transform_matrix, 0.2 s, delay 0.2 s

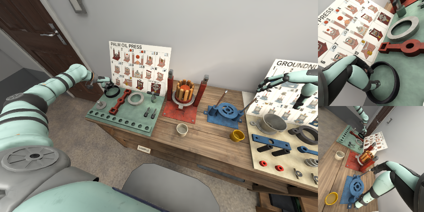R 466 -253 294, -1 0 -100, 50 87 0, 81, tips 13 -10 103, 18 89 104, 3 90 105. L 542 534 53, 0 0 -100, -86 50 0, 14, tips 13 -21 104, 12 -58 105, 6 -37 62. Base. Head 18 46. Camera 150 25 569, 54 21 -81, 30 -95 -5
right matrix: -0.865 0.501 -0.005 0.466 0.502 0.865 0.000 -0.253 0.005 -0.003 -1.000 0.294; gripper: 0.081; thumb: 0.013 -0.010 0.103; index: 0.018 0.089 0.104; middle: 0.003 0.090 0.105
left matrix: -0.503 -0.864 -0.003 0.542 -0.864 0.503 0.001 0.534 0.001 0.003 -1.000 0.053; gripper: 0.014; thumb: 0.013 -0.021 0.104; index: 0.012 -0.058 0.105; middle: 0.006 -0.037 0.062
base: 0.000 0.000 0.000
head: 0.313 0.802

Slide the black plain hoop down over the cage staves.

right matrix: -0.865 0.502 -0.006 0.466 0.502 0.865 0.001 -0.253 0.005 -0.002 -1.000 0.294
left matrix: -0.503 -0.865 -0.003 0.542 -0.865 0.503 0.000 0.534 0.001 0.002 -1.000 0.053; gripper: 0.071; thumb: 0.011 0.017 0.100; index: 0.013 -0.097 0.098; middle: 0.002 -0.073 0.097
head: 0.311 0.802
